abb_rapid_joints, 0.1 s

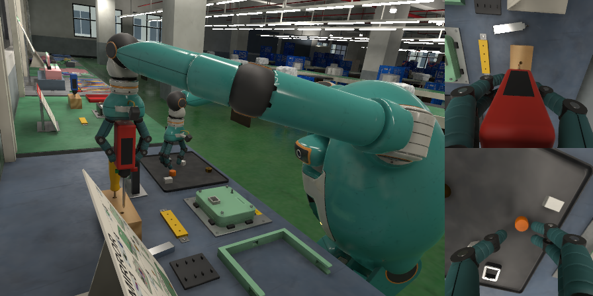R joints 91 60 -73 81 89 -82 -11, 572 -257 54, 1 -1 -100, 63 78 0, 36, tips 0 -27 146, 12 27 147, -12 26 147. L joints 115 39 -78 48 -81 96 63, 642 142 223, 1 -1 -100, 87 49 1, 36, tips 0 26 145, 12 -27 146, -12 -27 146. Torso joints 439. Base. Camera 447 816 483, -5 -95 -31, -100 2 9
T_ROB_R: MoveAbsJ [90.7,60.4,-73.4,81.1,88.9,-81.8,-10.6], vmax, fine, tool0;
T_ROB_R: g_MoveTo 36.3;
T_ROB_R: Set_thumb [0.0,-27.0,145.6];
T_ROB_R: Set_index [11.5,26.6,146.9];
T_ROB_R: Set_middle [-11.5,26.3,146.9];
T_ROB_L: MoveAbsJ [115.4,39.2,-78.3,47.6,-80.6,96.1,63.1], vmax, fine, tool0;
T_ROB_L: g_MoveTo 35.8;
T_ROB_L: Set_thumb [0.0,26.1,145.1];
T_ROB_L: Set_index [11.5,-26.8,146.4];
T_ROB_L: Set_middle [-11.5,-26.8,146.4];
Set_torso [439.1];
Set_base [0.0,0.0,0.0];

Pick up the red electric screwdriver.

T_ROB_R: MoveAbsJ [90.6,60.4,-73.5,81.1,88.9,-81.8,-10.6], vmax, fine, tool0;
T_ROB_R: g_MoveTo 36.0;
T_ROB_R: Set_thumb [0.0,-26.8,145.8];
T_ROB_R: Set_index [11.5,26.5,147.0];
T_ROB_R: Set_middle [-11.5,26.2,147.0];
T_ROB_L: MoveAbsJ [116.9,41.0,-77.2,58.7,-79.0,96.9,72.9], vmax, fine, tool0;
T_ROB_L: g_MoveTo 20.8;
T_ROB_L: Set_thumb [0.0,-1.6,133.7];
T_ROB_L: Set_index [11.5,-6.6,139.6];
T_ROB_L: Set_middle [-11.5,-6.2,139.7];
